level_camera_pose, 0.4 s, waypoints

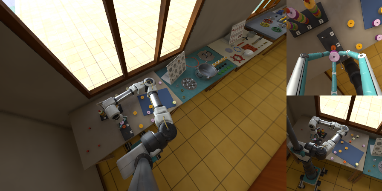R -201 904 204, 1 100 0, 87 -1 -49, 33, tips 0 -23 199, 20 11 199, -20 11 199. Base. Camera 1092, 0 88 48, 100 0 0
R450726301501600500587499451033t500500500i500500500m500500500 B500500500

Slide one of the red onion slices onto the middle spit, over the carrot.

R449729299500600500587500451018t500509498i487493496m512492496
